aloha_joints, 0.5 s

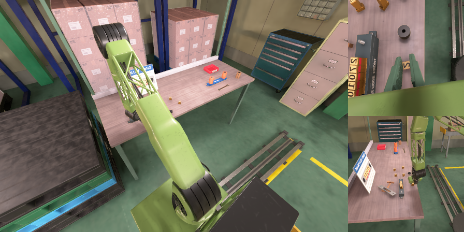R joints 4 58 126 -106 37 6, 704 -186 17, 8 -58 -81, -99 -13 0, 18. Torso joints 816. Base. Camera 2 145 886, 53 -42 -73, -62 -78 0
[0.073, 1.007, 2.194, -1.858, 0.640, 0.100, 0.17, 0.816, 0.000, 0.000, 0.000]

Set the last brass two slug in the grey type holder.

[0.075, 0.968, 2.203, -1.826, 0.623, 0.036, 0.09, 0.816, 0.000, 0.000, 0.000]
